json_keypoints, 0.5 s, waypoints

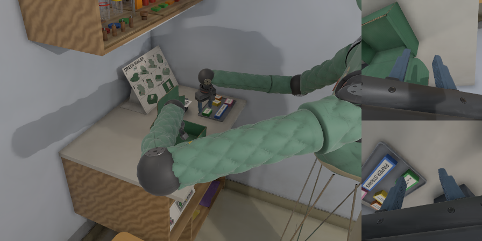R 777 -343 99, 6 -16 -98, 47 87 -12, 58. L 750 112 185, 29 -24 -93, 55 83 -4, 40. Base. Camera 150 1107 1048, 40 -74 -55, -88 -48 1
{"right": {"points": [769.5, -323.3, 217.1, 758.2, -377.0, 103.4, 794.9, -308.8, 94.4]}, "left": {"points": [715.1, 140.6, 295.9, 767.1, 136.9, 183.6, 733.7, 86.5, 186.1]}, "base": [0.0, 0.0, 0.000]}

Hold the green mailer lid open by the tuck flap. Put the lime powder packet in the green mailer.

{"right": {"points": [795.5, -419.1, 190.2, 756.1, -426.8, 70.6, 833.2, -415.6, 69.8]}, "left": {"points": [800.5, 136.0, 345.0, 846.0, 85.4, 241.7, 789.0, 65.6, 243.9]}, "base": [0.2, -0.1, 0.000]}
